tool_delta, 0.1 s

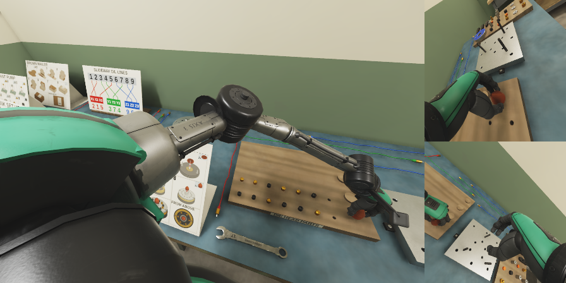R 625 251 138, 1 100 1, 24 -1 97, 31, tips 15 23 124, 24 70 125, 6 70 125, -10 40 66, -21 39 60. L 447 496 223, 1 100 0, -100 1 -6, 26, tips 16 -25 124, 24 -67 125, 6 -67 125, -10 -42 56, -22 -42 51. Base. Head 43 40. Camera 557, -1 66 75, 100 2 0

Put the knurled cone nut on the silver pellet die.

R501500499500500500501t500500499r500500500l500500500 L462541485500500469485t501482495i499508498m500509497r500499499l500500500 B500500500
